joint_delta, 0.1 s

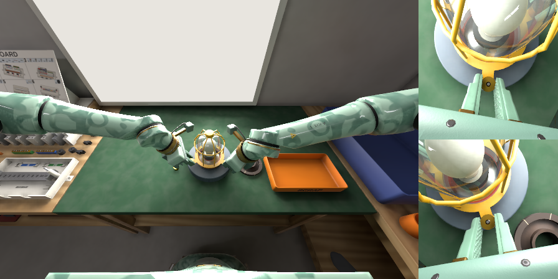R joints 106 33 -122 121 -138 54 39, 447 -72 69, 29 32 -90, 76 -65 2, 20. L joints 105 36 -119 114 -113 45 -1, 456 72 70, 14 -41 -90, -94 -33 0, 19. Torso joints 293. Base. Head 0 49. Camera 162 -1 526, 66 0 -75, 0 -100 0

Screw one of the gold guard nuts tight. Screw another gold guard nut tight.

R465466537519376660708480 L496490505425712517108481 B500500500
